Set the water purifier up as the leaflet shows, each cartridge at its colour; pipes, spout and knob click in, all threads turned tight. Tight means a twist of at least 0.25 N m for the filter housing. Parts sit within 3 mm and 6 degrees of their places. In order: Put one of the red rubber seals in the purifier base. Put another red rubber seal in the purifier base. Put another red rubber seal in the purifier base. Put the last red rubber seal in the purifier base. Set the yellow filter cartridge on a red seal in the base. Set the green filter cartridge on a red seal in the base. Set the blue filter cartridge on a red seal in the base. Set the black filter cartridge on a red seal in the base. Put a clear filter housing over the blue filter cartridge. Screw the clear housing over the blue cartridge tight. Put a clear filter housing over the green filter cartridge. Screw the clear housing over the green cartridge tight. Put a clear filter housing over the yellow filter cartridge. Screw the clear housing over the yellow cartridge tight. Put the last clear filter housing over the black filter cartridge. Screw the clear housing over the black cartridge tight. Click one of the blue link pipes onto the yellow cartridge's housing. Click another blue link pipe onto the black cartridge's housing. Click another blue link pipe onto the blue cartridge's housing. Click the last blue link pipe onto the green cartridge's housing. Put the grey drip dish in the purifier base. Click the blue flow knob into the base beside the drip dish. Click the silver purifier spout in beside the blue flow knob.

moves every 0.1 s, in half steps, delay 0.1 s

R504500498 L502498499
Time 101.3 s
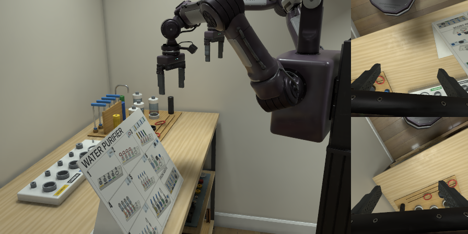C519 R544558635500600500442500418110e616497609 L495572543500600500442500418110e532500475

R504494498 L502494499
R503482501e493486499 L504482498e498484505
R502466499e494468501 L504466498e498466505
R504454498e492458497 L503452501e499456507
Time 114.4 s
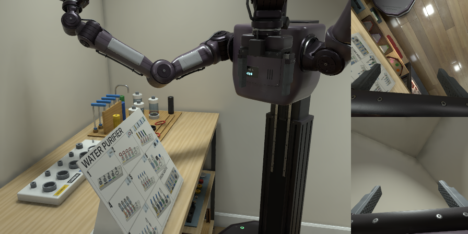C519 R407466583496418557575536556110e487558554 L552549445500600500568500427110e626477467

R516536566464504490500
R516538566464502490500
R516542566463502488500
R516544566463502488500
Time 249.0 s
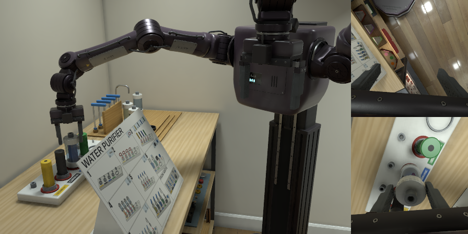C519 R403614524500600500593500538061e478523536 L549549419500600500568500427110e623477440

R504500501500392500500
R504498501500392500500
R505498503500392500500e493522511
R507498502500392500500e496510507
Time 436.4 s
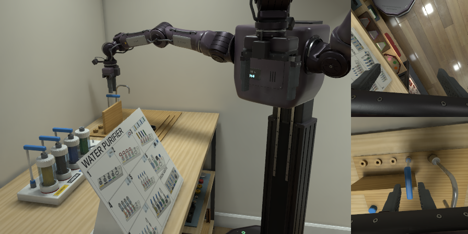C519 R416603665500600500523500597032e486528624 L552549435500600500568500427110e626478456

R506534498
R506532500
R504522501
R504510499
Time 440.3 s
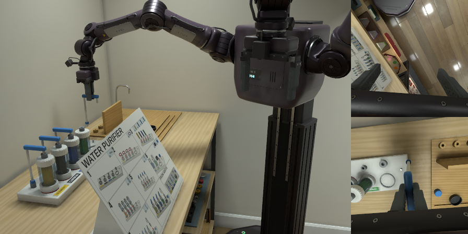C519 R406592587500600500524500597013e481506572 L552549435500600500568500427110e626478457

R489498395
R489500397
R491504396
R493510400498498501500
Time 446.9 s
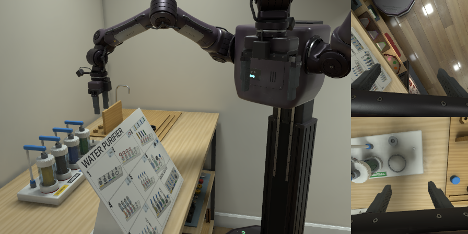C519 R426601577499600500524500597071e491503549 L552549435500600500568500427110e626477457

R567530584
R567532584499502498500
R567532584
R567532584
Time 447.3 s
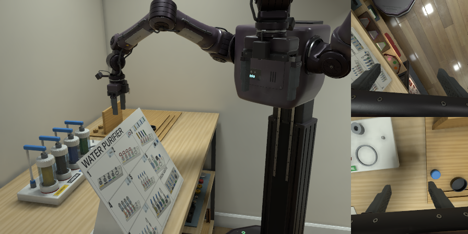C519 R438607593500600499525501597071e490505549 L552549435500600500568500427110e626477457

R567534584e478518523
R564536581502502499500
R566540580
R564544579
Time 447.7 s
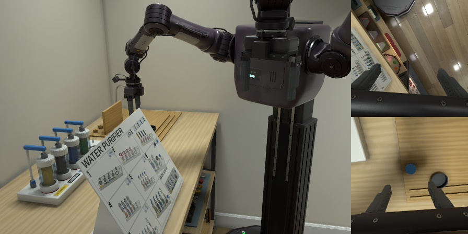C519 R452616611500600500526500597071e485509554 L552549435500600500568500427110e626477457

R561546576500502500500
R550548562
R539548547
R523540527501500502500
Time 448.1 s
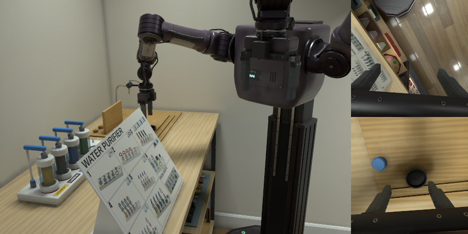C519 R465628628500600500527500596071e477519566 L552549435500600500568500427110e626478457

R511528509
R504512501
hold
hold
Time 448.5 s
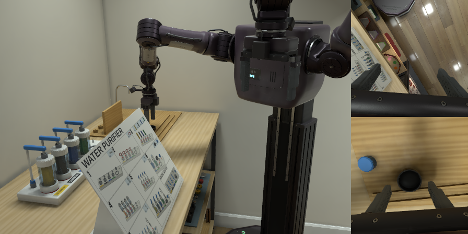C519 R466632629500600500527500596071e476522568 L552549435500600500568500427110e626478457

hold
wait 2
R500500500
hold
hold
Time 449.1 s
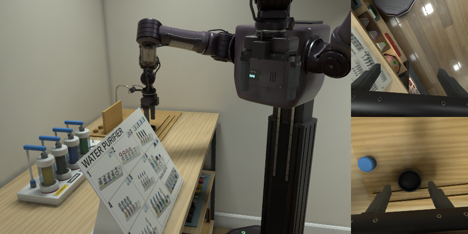C519 R466632629500600500527500596071e476522568 L552549435500600500568500427110e626478457

R502500501
R502510501
R504522499
R502532499
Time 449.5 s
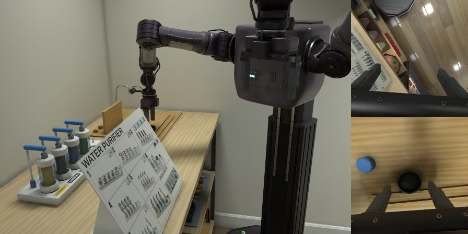C519 R466635629500600500527500596071e475523569 L552549435500600500568500427110e626478457

R502534499
R504526499
R502516501
R502508501
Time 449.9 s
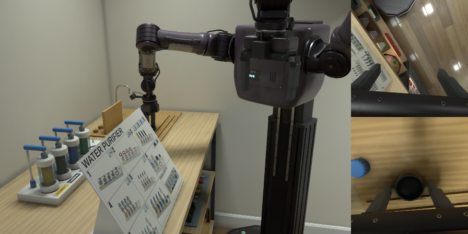C519 R466641629500600500527500596071e475526570 L552549435500600500568500427110e626478457

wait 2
R502498499500500500460
R502498499500500500460
R502498499500500500460
hold
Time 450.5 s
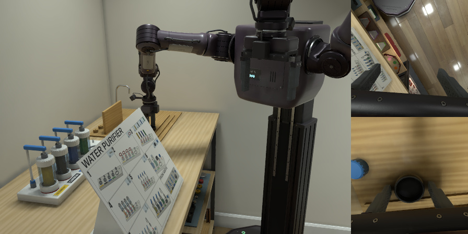C519 R466641629500600500527500596064e474527571 L552549435500600500568500427110e626478457

R502498499500500500460
R502498499500500500490
R502498499500500500490
R502498499500500500490
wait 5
R502478499
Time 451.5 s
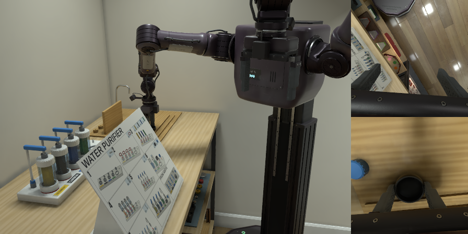C519 R466641629500600500527500596055e474527571 L552549435500600500568500427110e626478457

R498458494500502500500
R481448472500510500500
R464448450500520500500
R450456434500526500500
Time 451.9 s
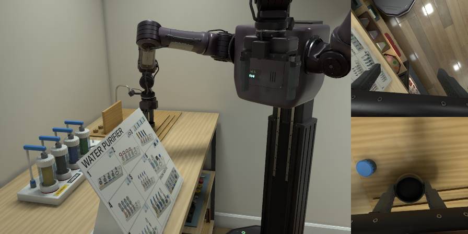C519 R462633625500600500532500595055e477520565 L552549435500600500568500427110e626478457

R443468423500530500500e526456461
R440476420500532500500
R440480420500532500500
R440484420500532500500
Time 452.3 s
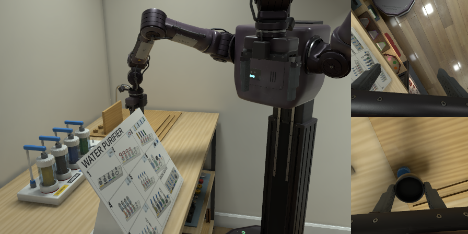C519 R449626608500600500553500585055e483511557 L552549435500600500568500427110e626478457

R440488418501532502500
R438490419501532502500
R438492419500532500500
R440494418498532501500
